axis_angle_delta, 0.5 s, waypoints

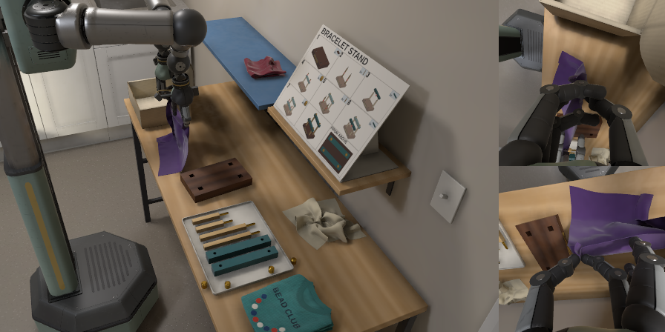R 447 -109 205, 5 -2 -100, 5 100 -1, 1, tips 0 -12 145, 23 77 145, 0 6 145, -23 77 145. L 444 90 205, 4 -1 -100, 98 17 4, 1, tips 0 9 145, 23 18 115, 0 -9 146, -23 19 115. Base. Camera 81 -1495 1113, 33 72 -61, 92 -39 3

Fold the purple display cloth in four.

right position: 2.5 0.5 -0.1; rotation: 0.18 0.98 0.12 0.9; gripper: 0.0; thumb: 0.0 0.7 -0.3; index: 0.0 0.0 0.0; middle: 0.0 -0.9 -0.4; ring: 0.0 0.0 0.0
left position: 0.1 0.0 -0.3; rotation: 0.01 0.12 0.99 0.8; gripper: 0.0; thumb: 0.0 -0.3 -0.1; index: 0.0 0.0 0.0; middle: 0.0 0.6 -0.3; ring: 0.0 0.0 0.0
base: 0.0 0.0 0.0
